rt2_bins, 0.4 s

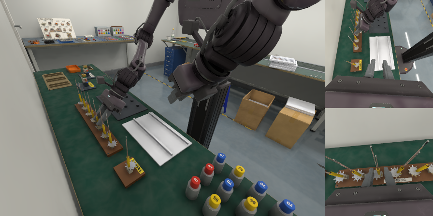R 545 -98 51, 69 -1 -72, -1 -100 0, 28. L 414 184 245, -9 -61 -79, -99 15 0, 20. Base. Camera 674 409 430, -57 -61 -54, -75 65 6

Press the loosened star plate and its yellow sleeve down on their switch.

0 129 128 125 128 128 128 213 128 128 128 128 128 128 208 128 128 128
